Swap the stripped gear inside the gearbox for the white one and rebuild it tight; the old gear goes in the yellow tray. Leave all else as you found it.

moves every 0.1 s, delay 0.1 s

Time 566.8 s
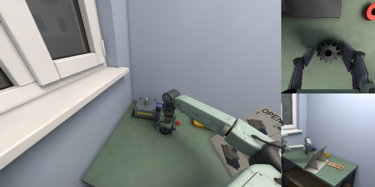C531 R541630353500600500598500478075e591572278

hold
R500500500500500500460
R500501500500500500460
R500501501500500500460
R500500500500500500460
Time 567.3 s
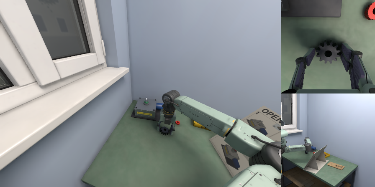C531 R541631353500600500598500478064e591572278

R500500500500500500460
R500500500500500500490
R500500500500500500490
R500500500500500500490
hold
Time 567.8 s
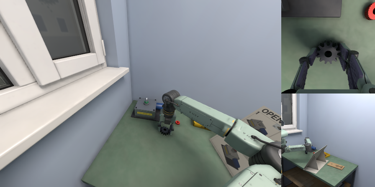C531 R541631353500600500598500478057e591572278

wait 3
R499490502
R497478506
R492467514
R487462522
R483460530
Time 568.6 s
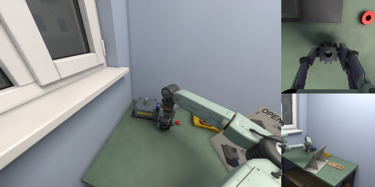C531 R539622357500600500598500478057e589568280

R481462533
R479465534
R479467536
R477467538
R478470538
